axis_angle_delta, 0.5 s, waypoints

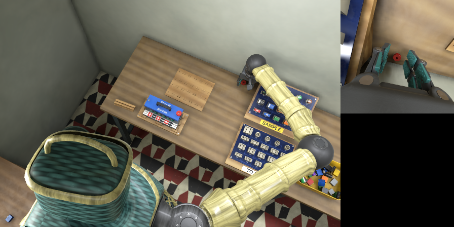R 852 -311 864, 9 -1 -100, 10 99 0, 46. Base. Camera 64 -168 2269, 33 11 -94, 34 -94 1

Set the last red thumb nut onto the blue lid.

position: 0.4 -0.2 -0.3; rotation: -0.30 -0.93 -0.22 0.5
base: 0.0 0.0 0.0
